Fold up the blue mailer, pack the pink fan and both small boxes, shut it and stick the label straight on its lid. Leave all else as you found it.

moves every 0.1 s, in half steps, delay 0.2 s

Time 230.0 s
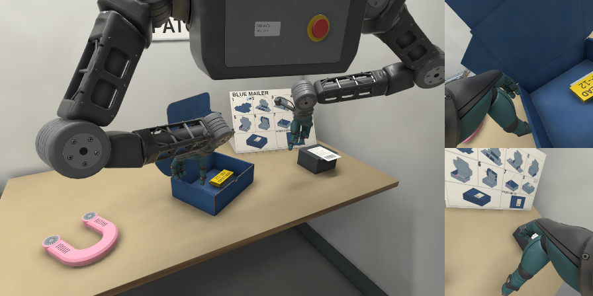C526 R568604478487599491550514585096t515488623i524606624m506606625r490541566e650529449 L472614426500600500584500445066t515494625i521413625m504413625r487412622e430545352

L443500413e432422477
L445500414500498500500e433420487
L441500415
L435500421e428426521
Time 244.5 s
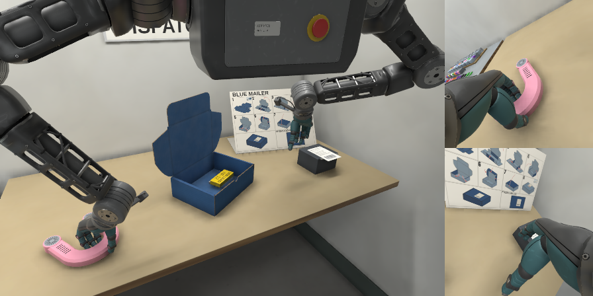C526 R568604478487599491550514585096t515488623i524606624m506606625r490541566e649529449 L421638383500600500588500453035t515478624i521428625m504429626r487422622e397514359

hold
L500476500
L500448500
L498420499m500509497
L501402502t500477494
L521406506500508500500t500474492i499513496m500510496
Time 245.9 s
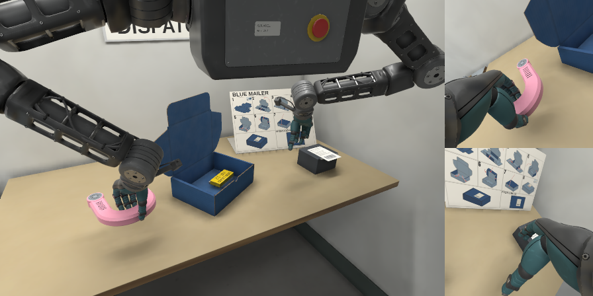C526 R568604478487599491550514585096t515488623i524606624m506606625r490541566e649529449 L453612390500600499559500419035t515478624i521428625m505429626r487422622e395508359

L593500518500536500500
L590500521502538501500
L585500524501538498500
L569498536501538498500
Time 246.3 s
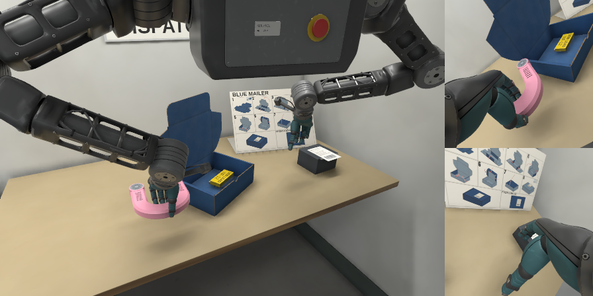C526 R568604478487599491550514585096t515488623i524606624m506606625r490541566e649529449 L470612394499600500537500407034t515478624i521428625m505429626r487422622e403518353

L550496551500538500500
L534496564500536500500
L526496570502536501500e491524531
L524496571502538501500
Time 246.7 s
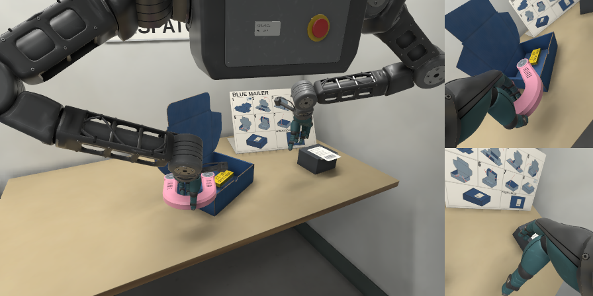C526 R568604478487599491550514585096t515488623i524606624m506606625r490541566e649529449 L482612404500600499510499401034t515478624i521428625m505429626r487422622e406524354

L523494573500538500500t502470491r500505499
L523494573500536500500
L523496573501536498500
L523496573501538498500
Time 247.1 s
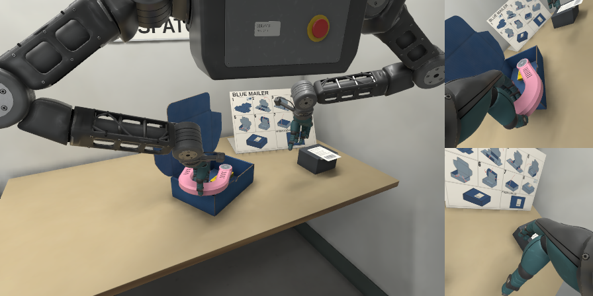C526 R568604478487599491550514585096t515488623i524606624m506606625r490541566e649529449 L488611420499600500482499402034t515478624i521428625m505429626r487422622e405530361

L521496574500538500500
L516500577500536500500
L505506578500534500500
L476526570502522501500
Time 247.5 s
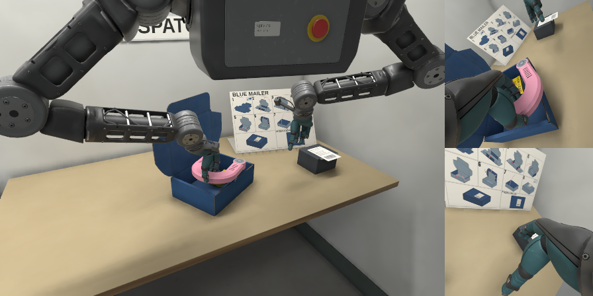C526 R568604478487599491550514585096t515488623i524606624m506606625r490541566e649529449 L492611436500600499455499411034t515478624i521428625m505429626r487422622e404537373

L453552555502510499500e483494539
L461580528e500506521
L483592510e521526506
L500580500e527530499
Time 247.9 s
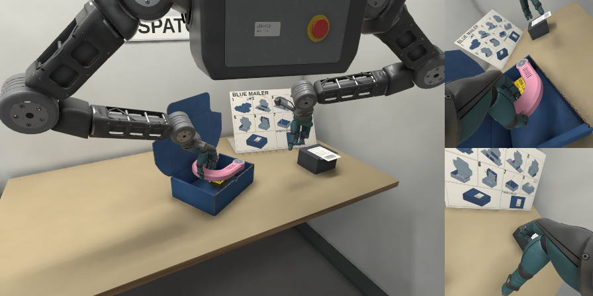C526 R568604478487599491550514585096t515488623i524606624m506606625r490541566e649529449 L486622448500600500445500416034t515478624i521428625m505429626r487422622e402538382

L500554500
L498526501
hold
hold
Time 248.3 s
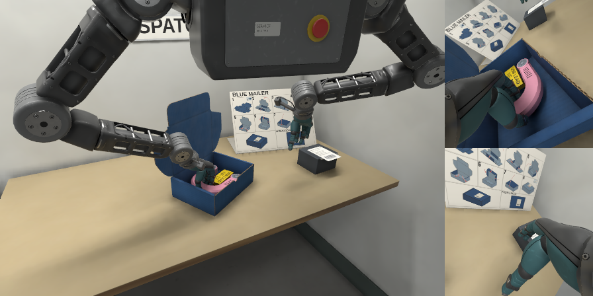C526 R568604478487599491550514585096t515488623i524606624m506606625r490541566e649529449 L486635448500600500445500416034t515478624i521428625m505429626r488422622e406543382

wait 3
L498498501
hold
hold
Lt503470490m499512495r500504499
hold
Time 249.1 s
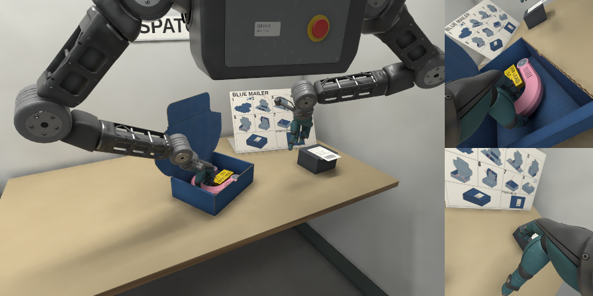C526 R568604478487599491550514585096t515488623i524606624m506606625r490541566e649529449 L486635448500600500445500416034t515478624i521428625m505429626r488422622e406543382

hold
hold
L500500500
L500504500
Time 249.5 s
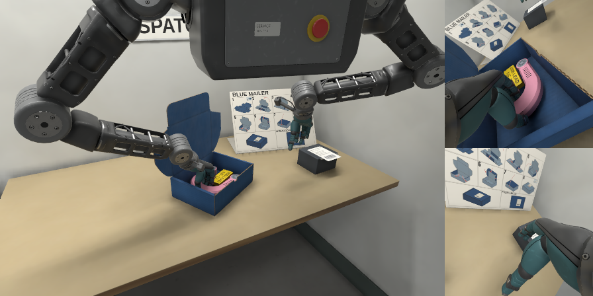C526 R568604478487599491550514585096t515488623i524606624m506606625r490541566e649529449 L486635448500600500445500416034t515478624i521428625m504429625r488422622e406543383

L500508500
L500508500
L500508500
L500510500
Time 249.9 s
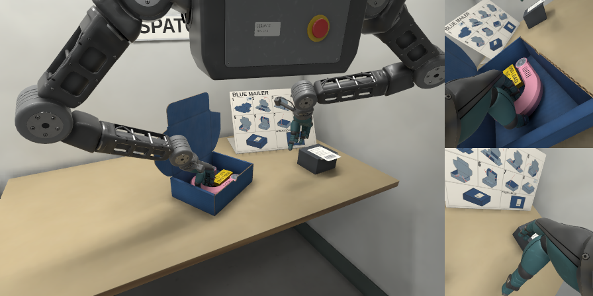C526 R568604478487599491550514585096t515488623i524606624m506606625r490541566e649529449 L486636448500600500445500416034t515478624i521428625m504429625r488422621e407543382

L500498500
hold
hold
hold
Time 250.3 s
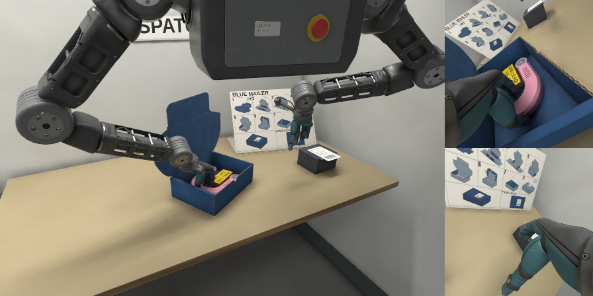C526 R568604478487599491550514585096t515488623i524606624m506606625r490541566e649529449 L486636448500600501445501416034t515478624i521429625m504429625r488423621e407544382

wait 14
Lt501470490m500511497
hold
hold
hold
hold
hold
hold
hold
hold
hold
L498502499t500481496i500509498m501507498r500502500
Lt500497500i500502500m500501500r500501500
L500500500t500502500i500498500m500498500r500498500
Lt500503500i500496500m499496500r500496500
Lt500507499i500492500m500492500r500492500
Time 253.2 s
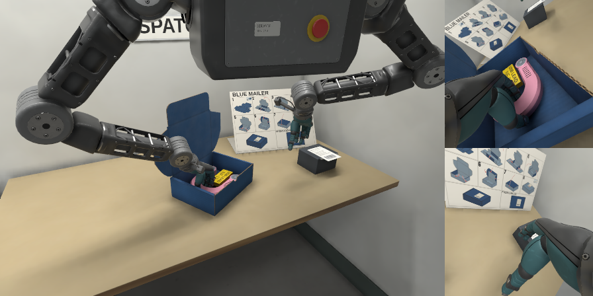C526 R568604478487599491550514585096t515488623i524606624m506606625r490541566e650529449 L486636448500600501445501416038t515480625i521427625m504428626r488422621e407544382

Li500492501r500494500
Lt500504500i500497501r500499500
Lt500500501i500501500m500499500r500505500
L500492500
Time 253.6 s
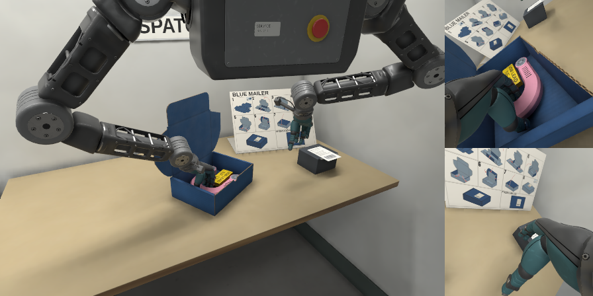C526 R568604478487599491550514585096t515488623i524606624m506606625r490541566e649529449 L485636448500600500445500416052t515487624i521420626m504420626r488416621e407544382

L500472500t500499500
L500450500
L498428499
L497416495500498500500
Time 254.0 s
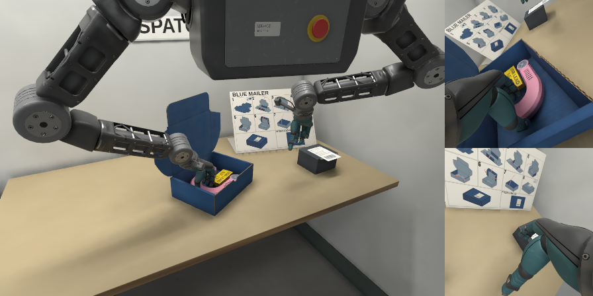C526 R568604478487599491550514585096t515488623i524606624m506606625r490541566e649529449 L486629448500600501445500416050t515486625i521421625m504420626r488420621e405541382

L495416482500492500500
L487428463500484500500
L479450440500476500500
L474470424500468500500e483448450
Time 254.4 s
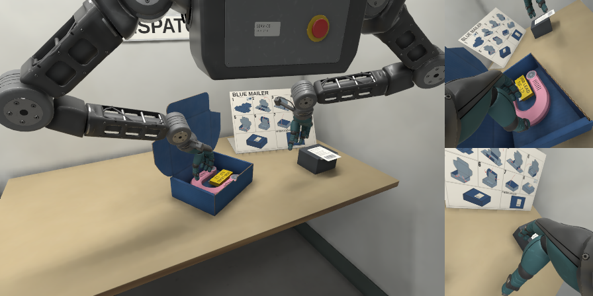C526 R568604478487599491550514585096t515488623i524606624m506606625r490541566e650529449 L484613444500600500451500413050t515486624i521421625m504420626r488420621e399533377

L471480417500466500500
L471484417500466500500
L471486417500466500500
L473486418500464500500
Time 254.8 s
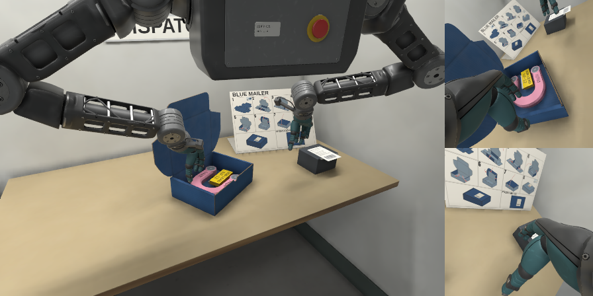C526 R568604478487599491550514585096t515488623i524606624m506606625r490541566e650529449 L477607425500600500477500403050t515486624i521421625m504420626r488420621e396521367

L471486417500464500500
L471486417502466501500
L471486417502466501500
L475488425500468500500
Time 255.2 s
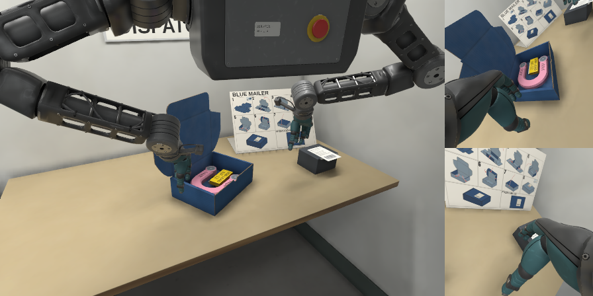C526 R568604478487599491550514585096t515488623i524606624m506606625r490541566e650529449 L471604409500600500500500400050t515486624i521421625m504420626r488420621e394511362

L481490443500476500500
L487494465500484500500
L494498484
hold
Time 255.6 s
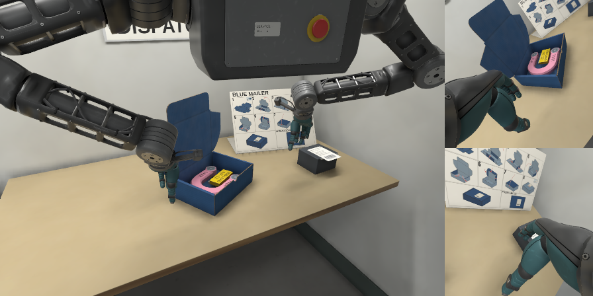C526 R568604478487599491550514585096t515488623i524606624m506606625r490541566e650529449 L467602396500600501519500402050t515486624i521421625m504420626r488420621e393507361

hold
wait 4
R500494500 L500494500
R500484500e500484500 L500484500e499486502
R500472500e500468500 L500472500e502472501
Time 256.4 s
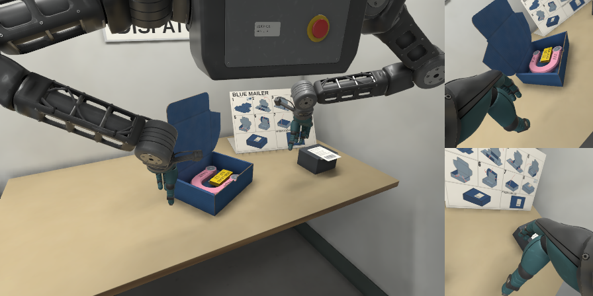C526 R568604478487599491550514585096t515488623i524606624m506606625r490541566e650529449 L467602396500600500520500402050t515486624i521421625m504420626r488420621e393507361

R500460500e500458500 L500460500e500460500
R500452500e502456501 L500452500e498456501
R500452500e502456501 L500452500e497456503
R500454500e500458500 L500454500e499456502
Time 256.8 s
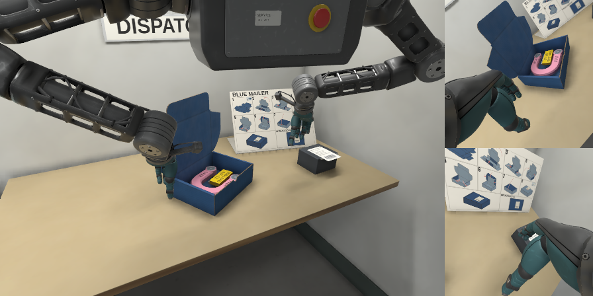C526 R568597478487599491550514585096t515488623i524606624m506606625r490541566e650521449 L467595396500600500520500402050t515486624i521421625m504420626r488420621e393499361

R500456500e500458500 L500456500e500458500
R500458500e500458500 L500458500e500460500
R500460500e500458500 L500460500e500460500
R500460500e500458500 L500460500e501458498
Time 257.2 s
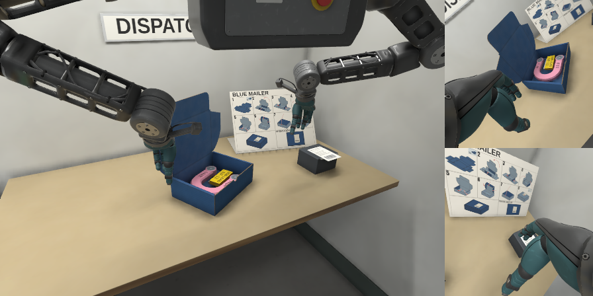C526 R568586478487599491550514585096t515488623i524606624m506606625r490541566e650512449 L467584396500600500520500402050t515486624i521421625m504420626r488420621e393489362

R500460500e500458500 L498460499e501460498
R500458500e500460500 L501460498e500460500
R500462500e500460500 L500462500e500462500
R500462500e500460500 L500460500e500460500
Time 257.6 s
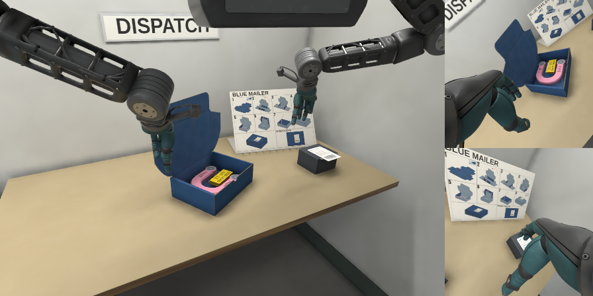C526 R568576478487599491550514585096t515488623i524606624m506606625r490541566e650503450 L467574396500600500519500402050t515486624i521421625m504420626r488420621e393480361

R500460500e500460500 L500460500e500460500
R500462500e501462498 L500464500e502462499
R500472500e499464498 L500472500e505468495
R500486500e498476499 L500484500e503480497
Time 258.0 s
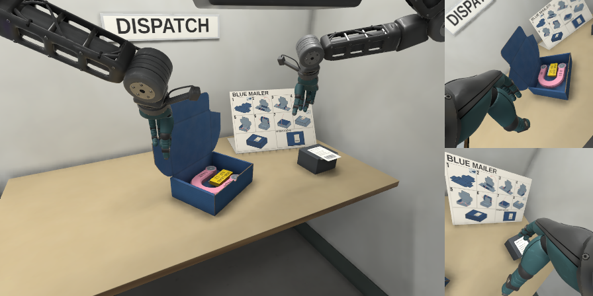C526 R568569478487599491550514585096t515488623i524606624m506606625r490541566e650494449 L467567396500600500519500402050t515486624i521421625m504420626r488420621e393472361

Re498492499
hold
R500498500
hold
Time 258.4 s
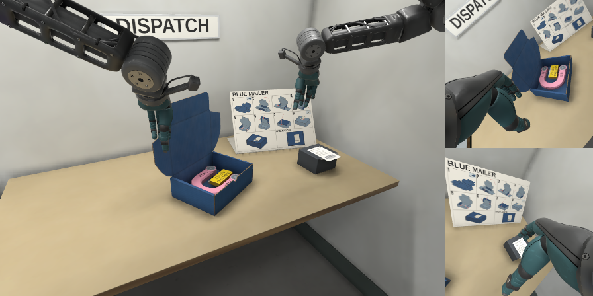C526 R568566478487599491550514585096t515488623i524606624m506606625r490541566e649491449 L467564396500600500519500402050t515486624i521421625m504420626r488420621e393469361

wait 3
B500499506
B501497516
B501494529
B501491541
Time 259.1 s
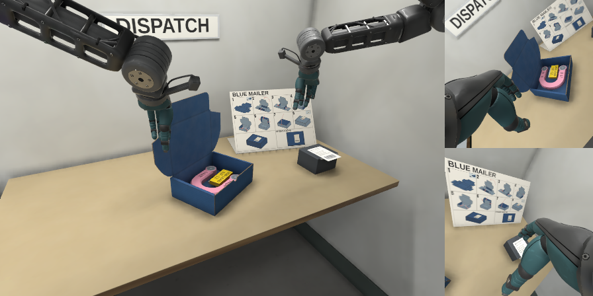C526 R567566479487599491548514586096t515488623i524606624m506606625r490541566e649491452 L467564395500600500522500402050t515486624i521421625m504420626r488420621e395469359

B502489551
B502487560
B501485567
L501500498 B500484572
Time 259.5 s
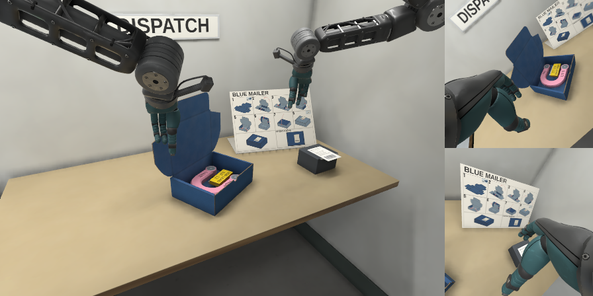C526 R561566486488599489537514592096t515488623i524606624m506606625r490541566e645491472 L473564390500600500533500406050t515486624i521421625m504420626r488420621e407469342

B499483576
B498483577
B497483575
B497484572
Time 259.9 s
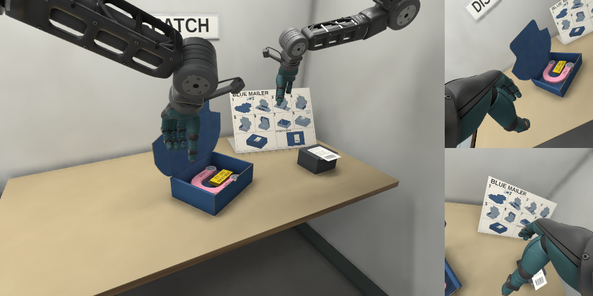C526 R549566494491599487516514598096t515488623i524606624m506606625r490541566e634491499 L484564380500600500553500415050t515486624i521421625m504420626r488420621e432469319

B497486567
B496488560
B495490551
B496492540
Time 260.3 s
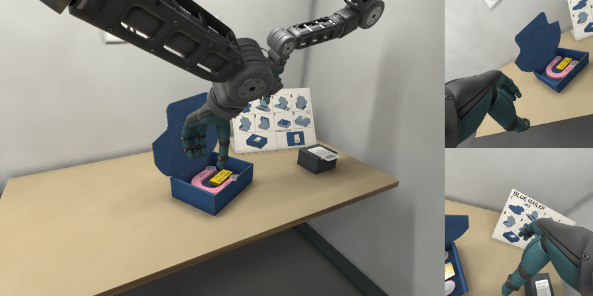C526 R537566498494599485495514599096t515488623i524606624m506606625r490541566e620491520 L498564373500600500570500429050t515486624i521421625m504420626r488420621e459469302

B498494529
B499497516
hold
hold
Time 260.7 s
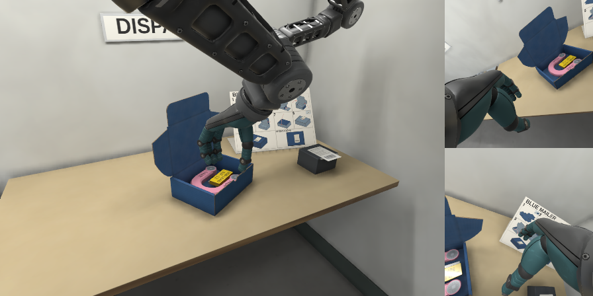C526 R531566499496599485483514598096t515488623i524606624m506606625r490541566e612491528 L506564370500600500578500437050t515486624i521421625m504420626r488420621e472469296

hold
hold
hold
hold
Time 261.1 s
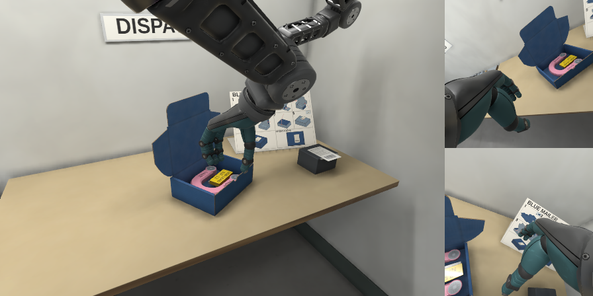C526 R531566498496599485483514598096t515488623i524606624m506606625r490541566e612491528 L506564370500600500578500437050t515486624i521421625m504420626r488420621e472469296

Li501498500
Lt500505501i501492501m500497500r500505499
Lt500515501i502487502m501488501r500522490
Lt500522499i502479499m502479500r501535470
Lt500520498i502481498m502478500r503532456
Lt500513498m502485499r502516458
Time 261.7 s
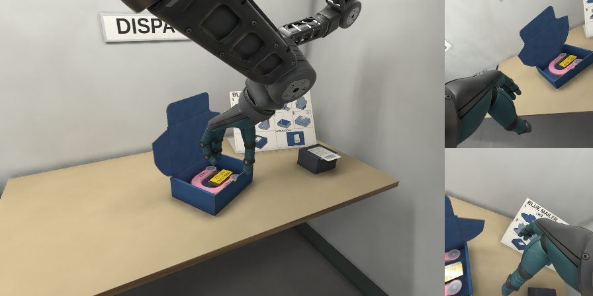C526 R531566498496599485483514598096t515488623i524606624m506606625r490541566e612491528 L506564370500600500578500437077t515500625i523407627m505409627r488444609e472469296

Lm501493499r501504479
Lr500501493
Lr500500496
hold
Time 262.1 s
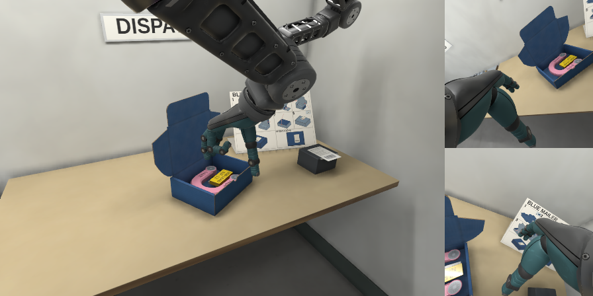C526 R531566498496599485483514598096t515488623i524606624m506606625r490541566e612491528 L506564370500600500578500437096t515512623i524394624m506394625r490460570e472469296

Lr500499497
hold
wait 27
R487490492503494501500t500515502i500484502m500489500 L480500516503500498500t500484501i500514501m500511500
R473476482506486501500t500516502i500483502m500488500 L459500535507498493500t500483501i500515501m500512500
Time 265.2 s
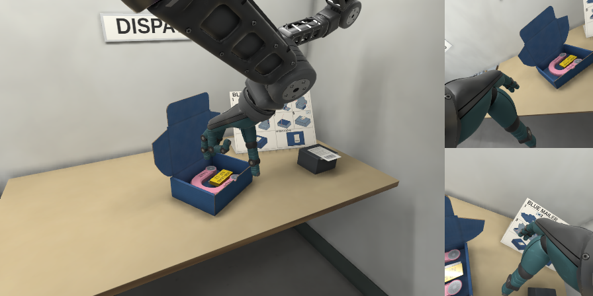C526 R531566498496599485483514598096t515488623i524606624m506606625r490541566e612491528 L506564370500600500578500437096t515512623i524394624m506394625r490460566e472469296

R457464473508478502500t500514501i500486501m500488500 L434498552510496490500t500485501i500513500m500512500
R451458468511472502500t500509500i500490500m500488500 L422498563512496489500t500487500i500511500m500512500
R446454464513470501500t500509500i500490500m500488500 L415498570514498488500t500485500i500512500m500512500
R443456464513470501500t500511500i500490500m500488500 L413498572514498488500i500512500m500512500
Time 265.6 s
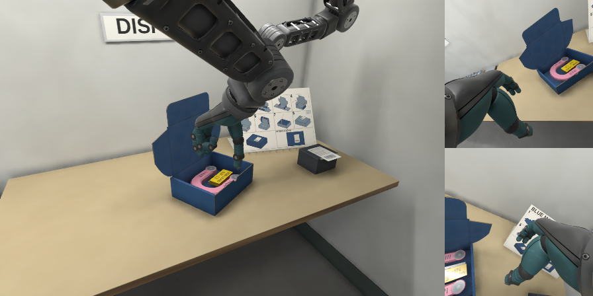C526 R525560494497599489471509595071t515504625i524588626m506593625r490541566e607498526 L496564379506600506579499439072t515495624i524410625m506407625r490460566e466467299

R439460464511470502500t500509500i500495500m500488500 L415498570514496488500t500496500i500505500m500512500
R437466465511470505500t500508500i500494500m500495500e444534492 L416498572515496487500t500498500i500505500m500505500
R431476470511470505500t500502500m500495500 L416498572515496487500t500498500m500505500
R422486471511470505500t500499500i500498500m500499500 L415498570514496488500t500494499i500504499m500503499
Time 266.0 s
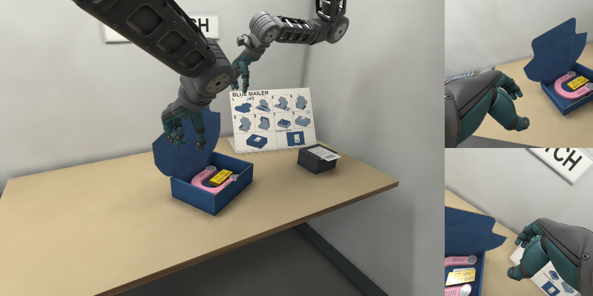C526 R510550486496600499448499585045t515517625i524577626m506577625r490541566e596507523 L476564397516597518580498440045t515483624i524423625m506423625r490460566e460467302

R418496472511470505500t500505499i499496499m500495499r500500499 L415500568514496488500t500499500i500501500m500502500
R416500473510470508500t500502500i500500499m500499500r500499500 L417500569514496488500t500492499i500505500m500504499r500500499
R413504475510470508500t500502500 L418498571513496487500t500502500i500499500m500500501r500500501
R415510476509472506500t500499500i500502500r500500501e439510496 L418500571514496488500i500499500
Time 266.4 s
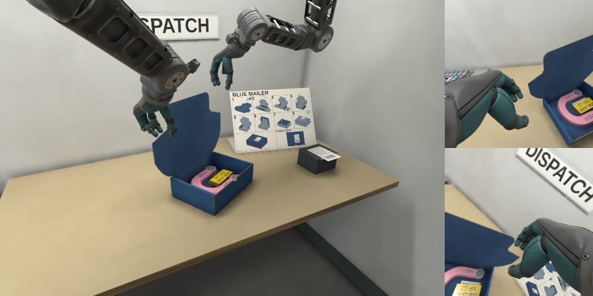C526 R495548480493600505432491573039t515519625i524573625m506574625r490540565e582513520 L460564410523593527581497442039t515479624i524426625m506426625r490460566e459474305

R427532482506476505500e453504498 L428514571514498488500m500498500r500500501
R446552491503482505500e473504496 L447530571512498489500
R471556500502492503500e491504494 L477538552
R489544502 L502538528502498499500
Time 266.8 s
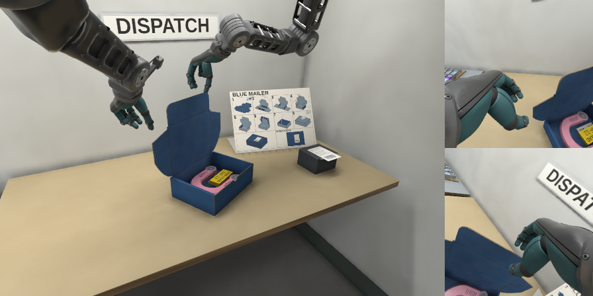C526 R477553476487599510420484558040t515519625i524575625m506574625r490540566e572515518 L444565427531588537582495443040t515481624i524426625m506426625r490460567e456486314

R498526501 L510526510
hold
L499500498500500500500
hold
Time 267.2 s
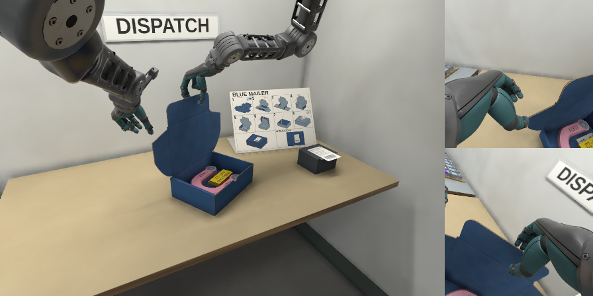C526 R474561477486598510419483556040t515519625i524575625m506574625r490540566e572516517 L443572433532587538582495444040t515481624i524426625m506425625r490460567e457492317

hold
Rt500506500i500496500m500495500
hold
Rt500506500i500496500m500495500
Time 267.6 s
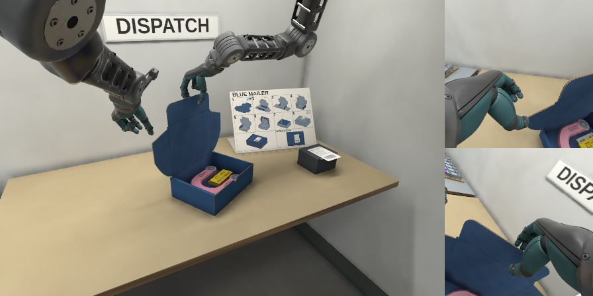C526 R474561476486598510419483556035t515522625i524573625m506572625r490540566e572516517 L443572432532587538582495443040t515481624i524426625m506425625r490460567e457492317

Rt500505500i500496500m500495500
Rt500505500i500496500m500495500
Rt500505500i500496500m500495500
Rt500505500i500496500m500495500
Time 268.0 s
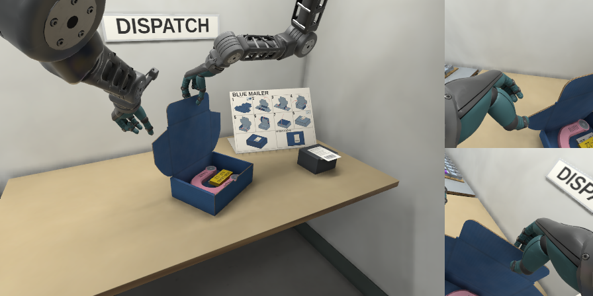C526 R474561476486598510419483556023t515528625i524568625m506565625r490540566e572515517 L443572432532587538582495443040t515481624i524426625m506425625r490460567e457492317

Rt500505500i500496500m500495500
Rt500505500i500496500m500494500
Rt500505500i500496500m500494500
Rt500505500i500496501m500494500
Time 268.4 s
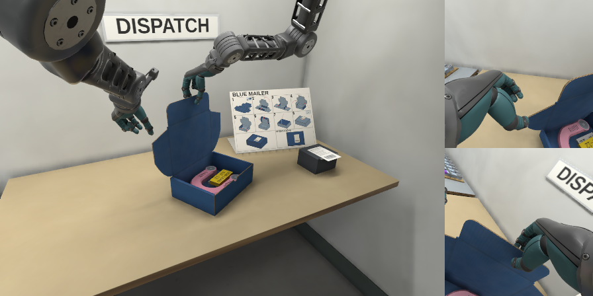C526 R474561477486598510419483556011t515534625i524563625m506559626r490540566e572515517 L443572432532587538582495443040t515481624i524426625m506425625r490460567e457492317

Rt500505500i500496501m500494500
Rt500505500i500495500m500494500
Rt500502499i500493499m500499499
Rt500500499i500493499
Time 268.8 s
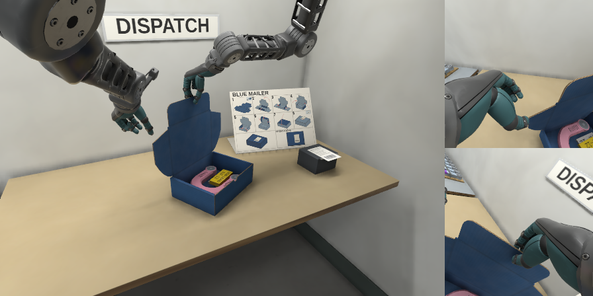C526 R474561477486598510419483556002t515538625i524558626m506554626r490540566e572515517 L443572432532587538582495443040t515481624i524426625m506425625r490460567e457492317

Rt500502499m500497499
Rt501515496i499496498m499492497r500500498
Rt502527490i498492496m499487494r500500497
Rt504534484i497488494m498484491r500500497
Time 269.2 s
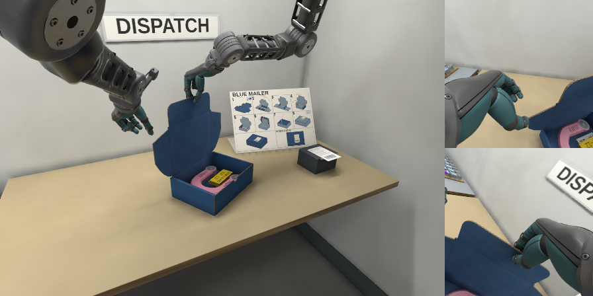C526 R474561477486598510419483556000t515538625i524553625m506553626r490540566e572515517 L443572432532587538582495443040t515481624i524426625m506425625r490460567e457492317

Rr500500497
R500500500i496486493m497483490r500500497
Rr500500497
Ri496487494r500500497
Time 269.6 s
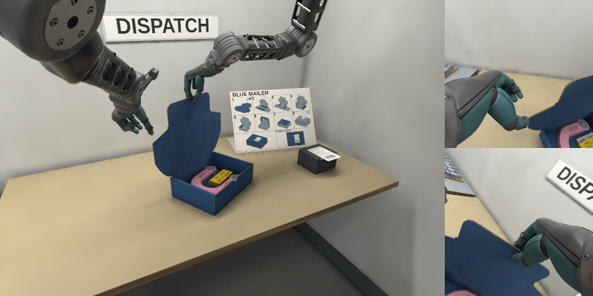C526 R475561477486598510419483556000t516541625i524553625m508553626r490540562e572515517 L443572432532587538582495443040t515481624i524426625m506425625r490460567e457492317

hold
R503500498505500507500r500501497
R508500497509500513500
R512502492514500520500
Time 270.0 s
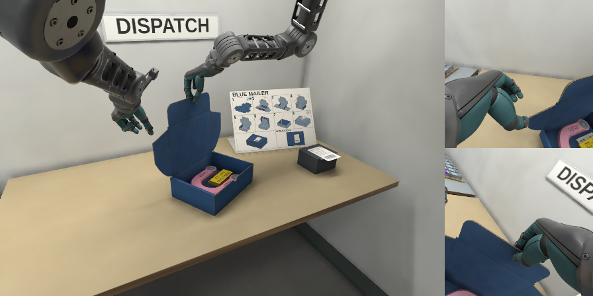C526 R475561476484598511419480556000t515541624i523553625m506553626r490541559e572516517 L443572432532587538582495443040t515481624i524426625m506425625r490460567e457492317

R513502491516500523500r500501499
R518502488517500525500
R520504486518500526500
R523506484519500528500t504530485m498482490r500501499e516506489
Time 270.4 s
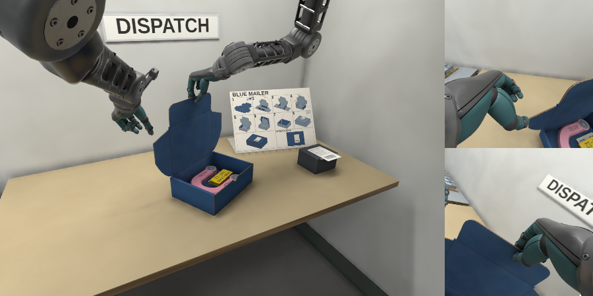C526 R477561475469592522424462552000t515541624i523554625m506553626r490542557e577517515 L443572432532587538582495443040t515481624i524426625m506425625r490460567e457492317

R526508482519500528500e513508487
R530512480518500526500e512510482
R531518479518500526500
R530524480517500525500i497484493m497481489
